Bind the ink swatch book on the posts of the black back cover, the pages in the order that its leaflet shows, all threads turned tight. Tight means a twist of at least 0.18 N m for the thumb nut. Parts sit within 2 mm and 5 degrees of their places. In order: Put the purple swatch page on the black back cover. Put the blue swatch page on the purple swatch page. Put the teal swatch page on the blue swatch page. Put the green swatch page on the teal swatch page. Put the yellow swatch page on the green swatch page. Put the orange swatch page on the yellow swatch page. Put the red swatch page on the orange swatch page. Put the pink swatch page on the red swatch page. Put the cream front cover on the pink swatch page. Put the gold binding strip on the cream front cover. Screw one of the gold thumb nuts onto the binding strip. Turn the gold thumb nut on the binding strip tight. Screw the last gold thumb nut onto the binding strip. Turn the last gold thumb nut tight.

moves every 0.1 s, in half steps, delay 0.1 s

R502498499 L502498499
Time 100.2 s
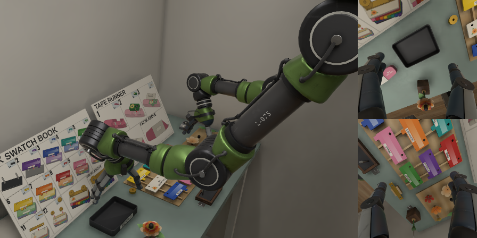C527 R540682561490599501439493579126t500425646i512574647m488574647e598603519 L473682471496600507587500549126t500575645i512426647m488426647e534611416

R503496500504494502500
R501494504511484507500
R502490512523466512500
R501484520537448519500
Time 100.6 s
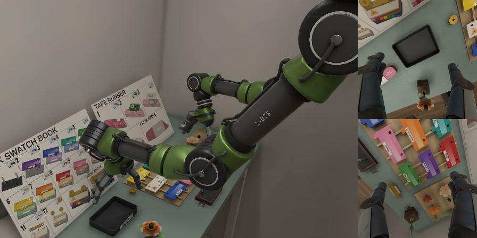C527 R540682561488599504435489576126t500425646i512574647m488574647e599604518 L473682471496600507587500549126t500575645i512426647m488426647e534611416

R502478527549430519500
R503468531558416517500
R506452532559408505500
R510434531553404492500
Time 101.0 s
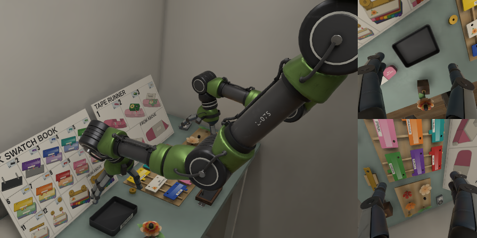C527 R539678566472593522414465538126t500425646i512574647m488574647e607611509 L473682471496600507587500549126t500575645i512426647m488426647e534611416

R513422525543410480500
R519418523536422475500
R521430516526440478500
R519446510520456483500
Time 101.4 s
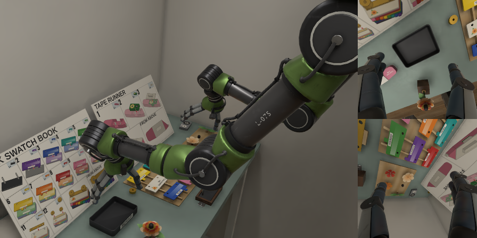C527 R541668571467590528406469488126t500425646i512574647m488574647e613616502 L473682471496600507587500549126t500575645i512426647m488426647e534611416

R514468504511474488500
hold
hold
hold
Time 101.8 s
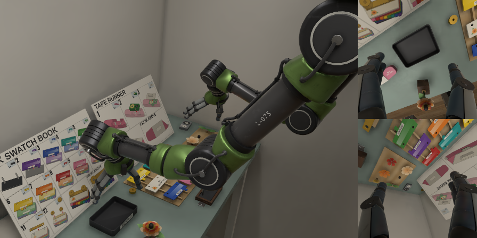C527 R543661572468590529408478467126t500425646i512574647m488574647e615617500 L473682471496600507587500549126t500575645i512426647m488426647e534611416

R502498499
B502497501
B506489504
B511479509
B517468513
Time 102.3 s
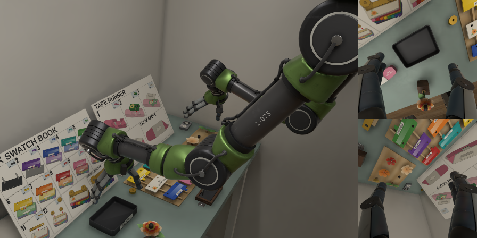C527 R543660573468590530408479467126t500425646i512574647m488574647e615617502 L473682471496600508587500550126t500575645i512426647m488426647e535611418

B522458517
B527450520
B530444522
R503498500 B532441523
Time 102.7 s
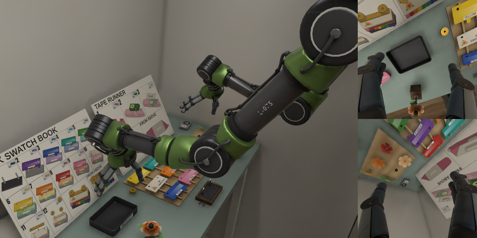C527 R539660587467590528410479463126t500425646i512574647m488574647e614617519 L474682483495600507584500554126t500575645i512426647m488426647e538611431

B533440524
B533440525
B531443524
B528447521
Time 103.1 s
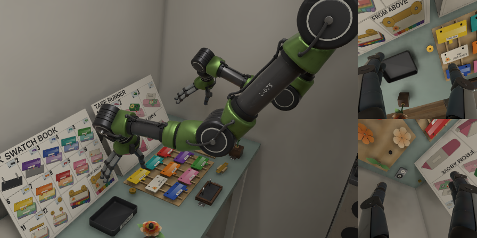C527 R532660609465590526413478457126t500425646i512574647m488574647e612617546 L474682500495600507581500559126t500575645i512426647m488426647e542611453

B525454518
B520462515
B515473511
B509483507
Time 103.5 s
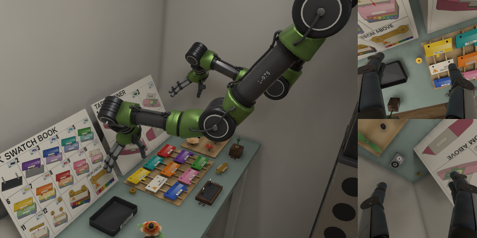C527 R526661625464590524415478452126t500425646i512574647m488574647e609617567 L474682513494600506578500563126t500575645i512426647m488426647e544611470

hold
hold
hold
hold
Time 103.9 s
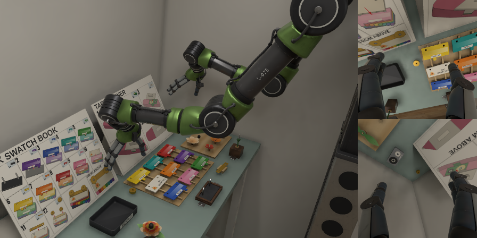C527 R524660629463590523416478451126t500425646i512574647m488574647e608617571 L474682517494600506576500564126t500575645i512426647m488426647e544611474

hold
hold
hold
hold
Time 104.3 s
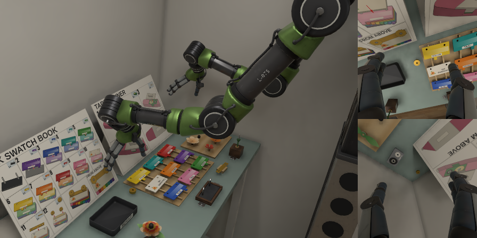C527 R524660629464590523416479451126t500425646i512574647m488574647e608617571 L473682516494600507577500564126t500575645i512426647m488426647e544611474

hold
hold
hold
hold
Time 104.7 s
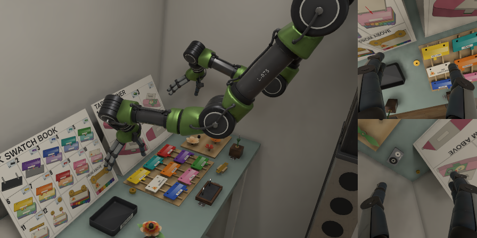C527 R524660629463590523416478451126t500425646i512574647m488574647e608617571 L474682516494600506577500564126t500575645i512426647m488426647e544611474

L507500505502512503500t500498500i500502500m500502500
L516500512502526508500t500490500i500510500m500510500
L528502521503552517500t500488500i500512500m500512500
L538504531502574524500t500489500i500511500m500511500
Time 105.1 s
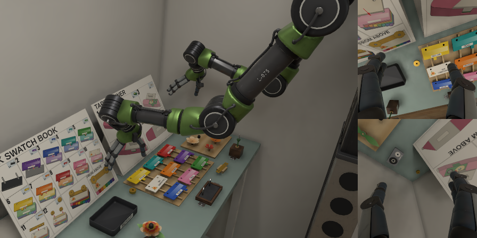C527 R524660629463590523416479451126t500425646i512574647m488574647e608617571 L474682517494600507578501562126t500574646i512428647m488428647e545611474

L547506538501592531500t500489500i500511500m500511500
L554506543499604535500t500489500i500511500m500511500
L555506545494608538500t500489500i500511500m500511500
L556506547490612540500t500489500i500511500m500511500
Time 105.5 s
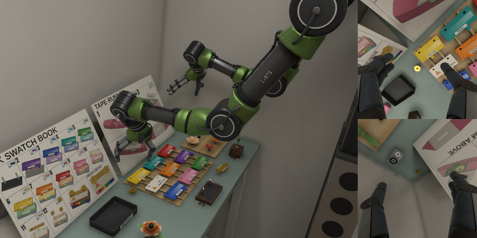C527 R524660629463590523416479451126t500425646i512574647m488574647e608617571 L480683523482597514597515517094t500556646i512445647m488445647e551614476

L554508548485612538500t500489500i500511500m500511500
L554508548482612538500t500489500i500511500m500511500
L553508546478612538500t500498500i500501500m500501500
L553506546475612537500t500492499i500506499m500506499
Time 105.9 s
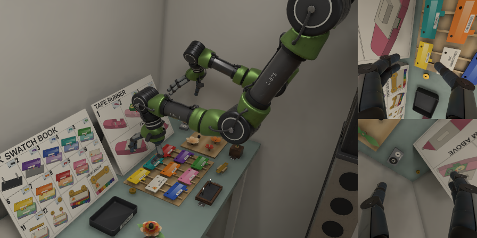C527 R524660629463590523416478451126t500425646i512574647m488574647e608617571 L489685531472594522582535455067t500543646i512458647m488458647e561617478

L553506546472612536500t500497500i500503500m500503500
L553506546471612534500t500495500i500505500m500505500
L552508544471612534500t500492499i500506500m500506500
L550508545470614533500t500480495i500515497m500515497
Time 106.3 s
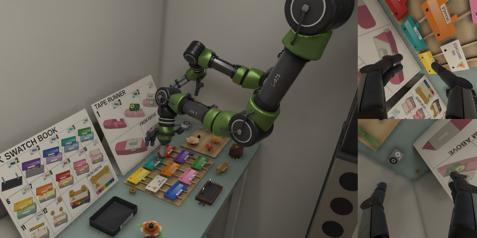C527 R524660629463590523416478451126t500425646i512574647m488574647e608617571 L496686538469591527537537415058t500538646i512462647m488462647e569619478

L550506545468614534500t500501500i500501500m500501500
L550506545467614532500
L553506546466612530500
L552506549465610527500
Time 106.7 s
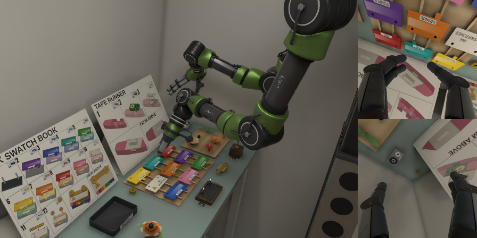C527 R524660629463590523416478451126t500425646i512574647m488574647e608617571 L505687547472591530462519409047t500532645i512468646m488468646e576621476

L553506550462608521500t500501500
L553508550460606515500
L553508550459604509500
L552506551460602502500
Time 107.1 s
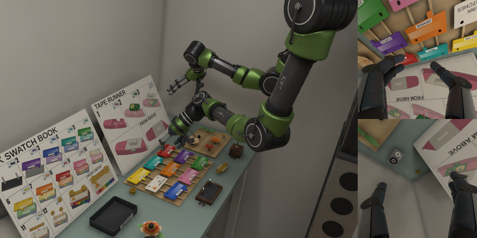C527 R524660629463590523416478451126t500425646i512574647m488574647e608617571 L514689556478594526415495448053t500536645i512466647m488466647e580621475

L552506551459602496500
L551506550460598490500
L546510545466588489500
L539516538474574487500
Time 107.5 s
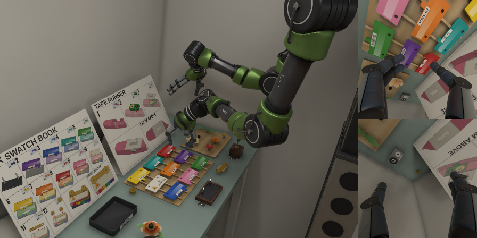C527 R524660629463590523416478451126t500425646i512574647m488574647e608617571 L523690564491599511401490507053t500536645i512466647m488466647e579620479

L525534525482550489500
L514550513492530493500
L506552503
L503540498
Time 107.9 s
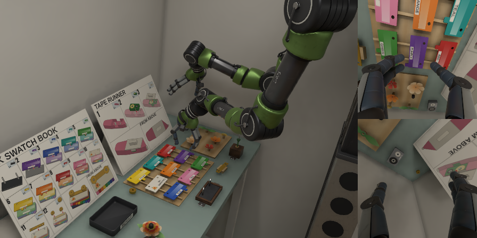C527 R524660629463590523416478451126t500425646i512574647m488574647e608617571 L528695570499600500409499541053t500536645i512466647m488466647e577618485

L502522499
L502512499
L502506499500500500500
L501502497
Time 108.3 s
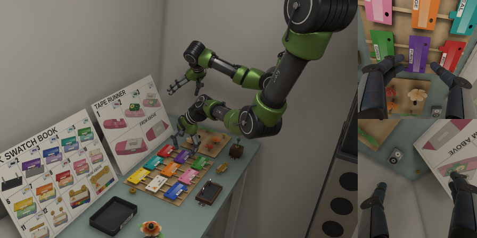C527 R524660629463590523416478451126t500425646i512574647m488574647e608617571 L528701570500600500409500542053t500536645i512466647m488466647e576618487

hold
L501498497
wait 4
L503498496
hold
hold
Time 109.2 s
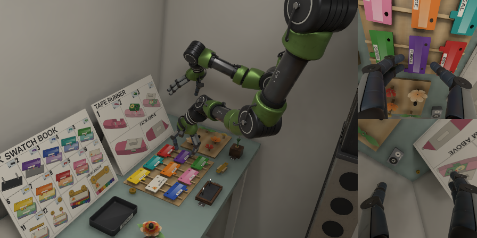C527 R524660629463590523416478451126t500425646i512574647m488574647e608617571 L528701570500600500409500543053t500536645i512466647m488466647e576618487

hold
L501498497
L500500496
L496504493
L495508491
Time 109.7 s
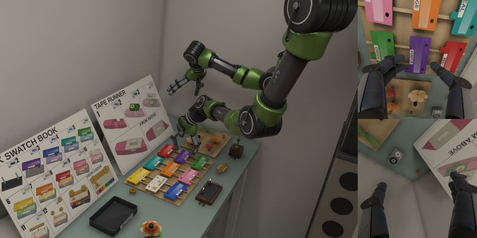C527 R524660629463590523416478451126t500425646i512574647m488574647e608617571 L528701569500600500409500543053t500536645i512466647m488466647e576618486

L495510491
L497512495
L501512497
L502514499
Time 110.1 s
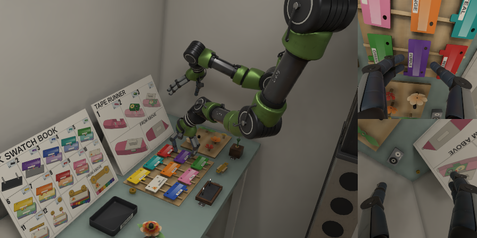C527 R524660629463590523416478451126t500425646i512574647m488574647e608617571 L527703569500600500409500542053t500536645i512466647m488466647e576618486

L502514499
L501514497
L501514497
L501512497
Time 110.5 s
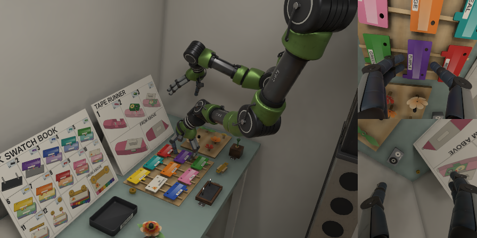C527 R524660629463590523416478451126t500425646i512574647m488574647e608617571 L527706569500600500409500543053t500536645i512466647m488466647e576618487

L501510497
L502506499
hold
hold
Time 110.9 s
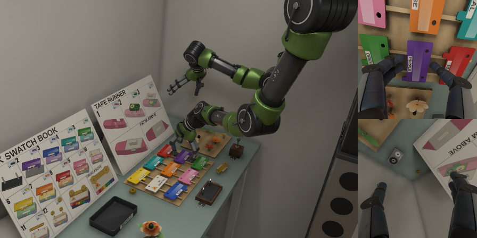C527 R524660629463590523416478451126t500425646i512574647m488574647e608617571 L527707569500600500409500542053t500536645i512466647m488466647e575617488

L501500497
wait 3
Lt500496500i500504500m500504500
Lt500495500i500505500m500505500
Lt500495500i500505500m500505500
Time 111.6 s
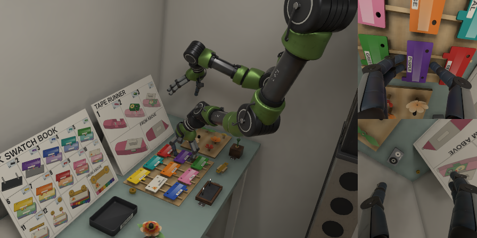C527 R524660629463590523416478451126t500425646i512574647m488574647e608617571 L527708568500600500409500542050t500534645i512467647m488467647e575617488

Lt500495500i500505500m500505500
Lt500495500i500505500m500505500
Lt500499500i500501500m500501500
Lt500496499i500504499m500504499
Lt500491497i500507498m500507498
L502496499t500488497i500509498m500509498
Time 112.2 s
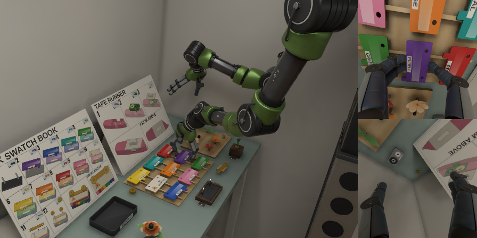C527 R524660629463590523416478451126t500425646i512574647m488574647e608617571 L527708568500600500409500542043t500531646i512470647m488470647e575617488

L502484499t500489497
L501464497503500501500i500509498m500509498
L502432495505500502500
L505404488508500502500
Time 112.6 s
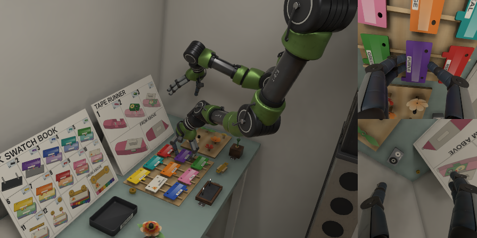C527 R524660629463590523416478451126t500425646i512574647m488574647e608617571 L527706569500600500409500542041t500529645i512471647m488471647e576618487

L515392466513500507500
L529398440518500508500
L543424409521500509500
L552448388521500509500
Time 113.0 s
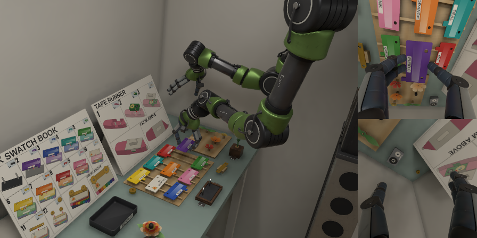C527 R524661629463590523416478451126t500425646i512574647m488574647e608617571 L529690565497600507410494542041t500529645i512471647m488471647e581621475

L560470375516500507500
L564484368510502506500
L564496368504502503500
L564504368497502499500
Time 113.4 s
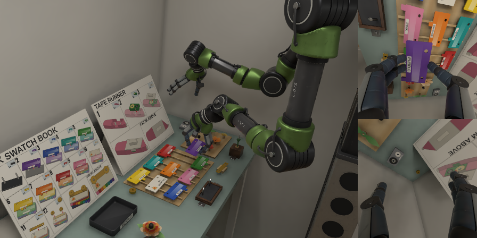C527 R524660629463590523416478451126t500425646i512574647m488574647e608617571 L538683546492598517410486541041t500529645i512471647m488471647e591622450

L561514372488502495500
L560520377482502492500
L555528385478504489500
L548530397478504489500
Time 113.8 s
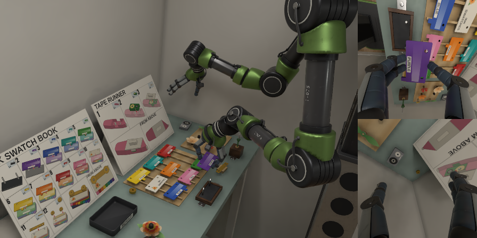C527 R524660629463590523416478451126t500425646i512574647m488574647e608617571 L549684525494599513410489543041t500529645i512471647m488471647e599618430

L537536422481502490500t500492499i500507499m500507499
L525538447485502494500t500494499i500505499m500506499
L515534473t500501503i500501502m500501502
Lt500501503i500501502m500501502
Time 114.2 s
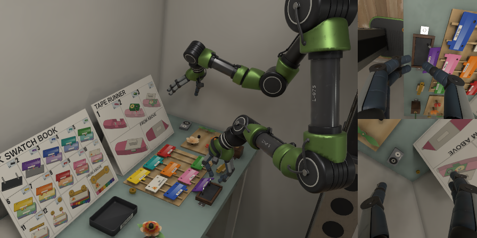C527 R524660629463590523416478451126t500425646i512574647m488574647e607617571 L555690510499600502411499545019t500517643i512481645m488481645e601614423

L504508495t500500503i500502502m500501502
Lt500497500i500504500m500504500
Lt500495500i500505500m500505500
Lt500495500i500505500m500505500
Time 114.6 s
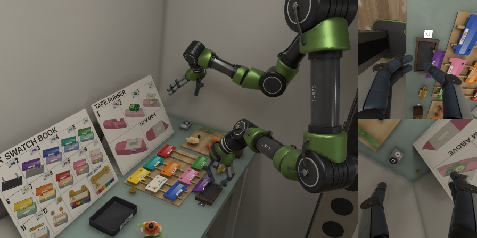C527 R524660629463590523416478451126t500425646i512574647m488574647e607617571 L556693509500600500411500546019t500518646i512482647m488482647e601614422

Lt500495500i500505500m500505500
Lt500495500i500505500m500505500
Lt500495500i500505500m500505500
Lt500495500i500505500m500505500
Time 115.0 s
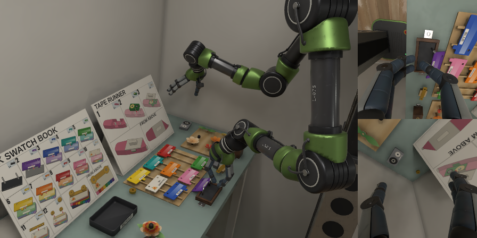C527 R524660629463590523416478451126t500425646i512574647m488574647e607617571 L556693509500600500411500546005t500511645i512488647m488489647e601614422

Lt500504500i500497500m500497500
L499498503500496500500t500514500i500488500m500487500
L497498504499490498500t500522500i500479500m500479500
L493498508498482497500t500526500i500475500m500475500
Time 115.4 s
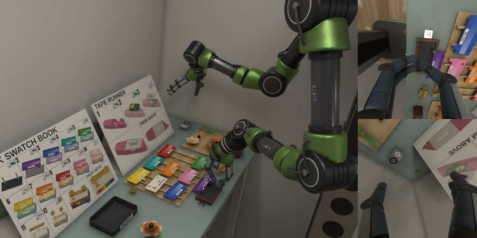C527 R524660629463590523416478451126t500425646i512574647m488574647e607617571 L556692509500600500411500545009t500513646i512487647m488487647e601614422

L491498512496474493500t500527500i500473500m500473500
L486496517493462492500t500527500i500472500m500472500
L482496521491452489500t500525499i500474499m500474499
L479494523489444488500t500517499
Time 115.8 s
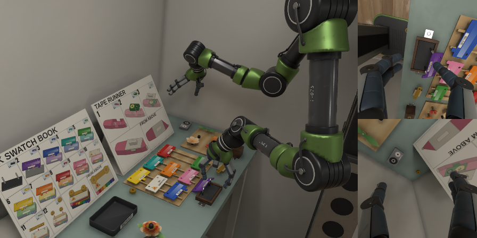C527 R524660629463590523416479451126t500425646i512574647m488574647e607617571 L555692510502600499407502536064t500542646i512460647m488460647e600616427

L476494527486438487500i500491499m500491499
L476494527484436488500t500503500
L474494528482434489500
L474496528481436490500
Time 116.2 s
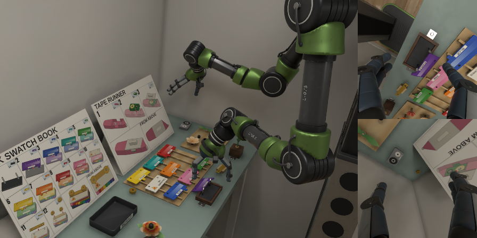C527 R524660629463590523416478451126t500425646i512574647m488574647e607617571 L551692514512599495401512499106t500563645i512439646m488439647e596620439

L474496528481436490500
L476500527479438491500
L480504525479442491500
L482510521477448492500
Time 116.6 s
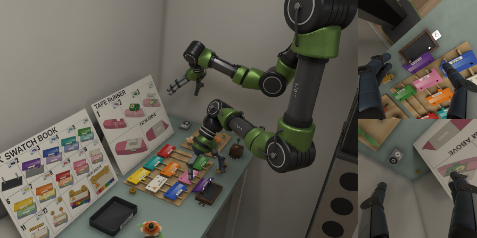C527 R524660629463590523416478451126t500425646i512574647m488574647e608617571 L547691519520597490409515461107t500563645i512439646m488439646e590623455

L486514519477452492500
L488518516479458491500
L490522515479462491500
L493524513482466492500
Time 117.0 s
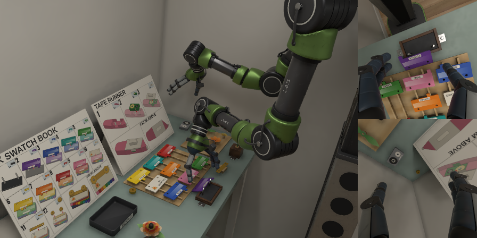C527 R524660629463590523416478451126t500425646i512574647m488574647e608617571 L544693523529595485425513435107t500563645i512439646m488439646e583622468

L495526512483468494500
L496526509483470494500
L496524509483472494500
L496520509485478494500
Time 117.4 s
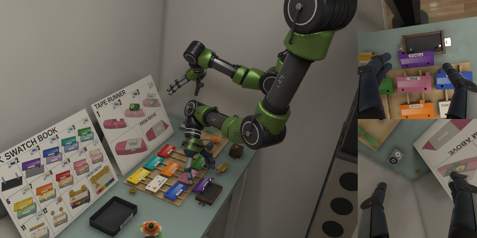C527 R524660629463590523416478451126t500425646i512574647m488574647e608617571 L543698525536591482439508421107t500563645i512439646m488439646e576620478

L497518506489482497500
L497514504493490499500
L500510500496494500500
L502506499
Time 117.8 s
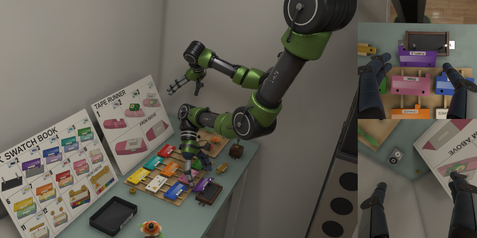C527 R524660629463590523416478451126t500425646i512574647m488574647e608617571 L542701526541589479449503414107t500563645i512439646m488439646e571618485

hold
hold
L502500499
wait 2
L503500496
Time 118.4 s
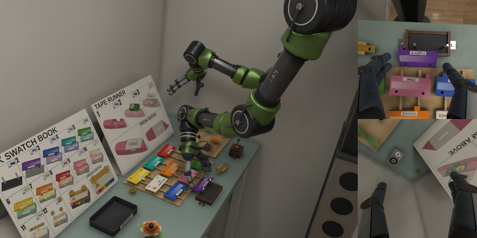C527 R524660629463590523416478451126t500425646i512574647m488574647e608617571 L542702526541589479450502414107t500563645i512439646m488439646e571617486

L504504495503500501500
L506508494504500503500
L508510493
L508512493
L508512493
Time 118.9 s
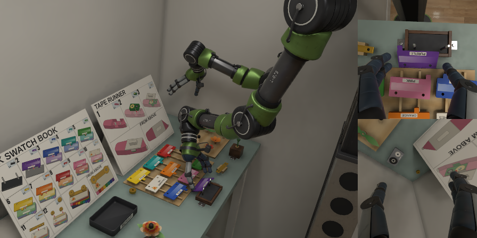C527 R524660629463590523416478451126t500425646i512574647m488574647e608617571 L543703526540589480450503414107t500563645i512439646m488439646e571618485

L507514496
L507512496
L507512496
L507512496
